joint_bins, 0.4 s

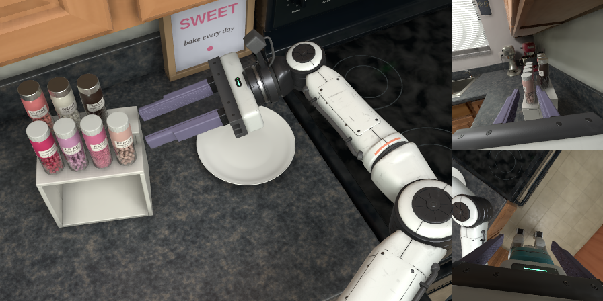R joints 152 0 -102 73 -28 100 -108, 300 55 361, 0 0 -100, 0 -100 0, 128. L joints 96 -6 96 73 7 76 89, 300 644 233, -77 59 -25, 61 79 0, 45. Torso joints 369. Camera -55 238 942, 45 33 -83, 60 -80 1

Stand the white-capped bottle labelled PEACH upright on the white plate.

128 128 128 128 128 128 128 255 127 130 128 128 129 126 128 90 128
